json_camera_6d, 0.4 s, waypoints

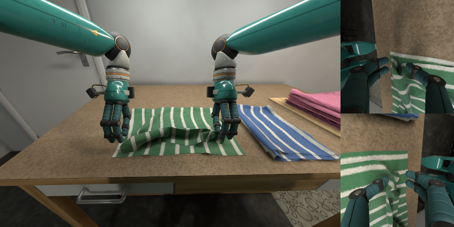R 154 54 342, 0 99 11, 0 11 -99, 36, tips 0 -27 146, 12 26 146, -12 26 147. L -142 59 327, 0 99 11, 1 -11 99, 36, tips 0 27 146, 12 -26 146, -12 -26 147. Base. Head 0 32. Camera 1067, 0 -85 -52
{"right": {"position": [0.154, 0.054, 0.342], "rotation": [1.000, -0.005, 0.002, 0.002, 0.108, -0.994], "gripper": 0.036, "thumb": [0.000, -0.027, 0.146], "index": [0.012, 0.026, 0.146], "middle": [-0.012, 0.026, 0.147]}, "left": {"position": [-0.142, 0.059, 0.327], "rotation": [-1.000, -0.001, 0.009, 0.009, -0.107, 0.994], "gripper": 0.036, "thumb": [0.000, 0.027, 0.146], "index": [0.012, -0.026, 0.146], "middle": [-0.012, -0.026, 0.147]}, "base": [0.000, 0.000, 0.000], "head": [-0.001, 0.551]}

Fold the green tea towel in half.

{"right": {"position": [0.154, 0.042, 0.334], "rotation": [1.000, -0.006, 0.001, 0.002, 0.246, -0.969], "gripper": 0.037, "thumb": [0.000, -0.027, 0.146], "index": [0.012, 0.027, 0.146], "middle": [-0.012, 0.026, 0.146]}, "left": {"position": [-0.143, 0.047, 0.320], "rotation": [-1.000, -0.002, 0.009, 0.009, -0.248, 0.969], "gripper": 0.037, "thumb": [0.000, 0.027, 0.146], "index": [0.012, -0.027, 0.147], "middle": [-0.012, -0.026, 0.147]}, "base": [0.000, 0.000, 0.000], "head": [-0.001, 0.550]}
